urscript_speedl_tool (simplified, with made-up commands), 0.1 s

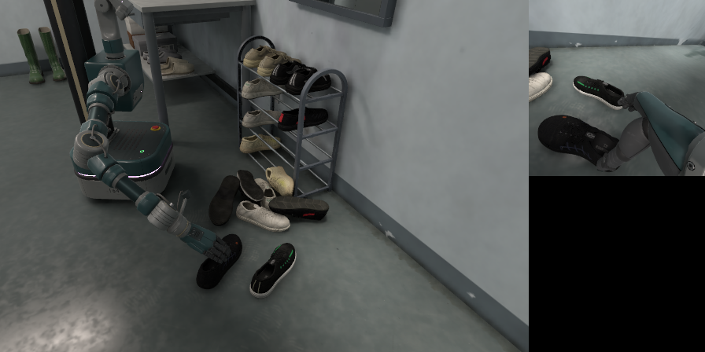R -160 894 863, 16 92 35, 92 -1 -39, 96, tips 15 -14 122, 21 108 123, 4 109 124, -12 109 121, -28 106 101. Base. Camera 1057, 1 57 82, 100 -2 0

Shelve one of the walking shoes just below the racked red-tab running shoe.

speedl(in_tool([-0.026, -0.026, 0.085, -0.01, 0.28, 0.09]), a=5)
rq_move(1)
set_thumb([0.000, 0.000, 0.000])
set_index([0.000, 0.000, 0.000])
set_middle([0.000, 0.000, 0.000])
set_ring([0.000, 0.000, 0.000])
set_little([0.000, 0.000, 0.000])
set_base([0.000, 0.000, 0.00])
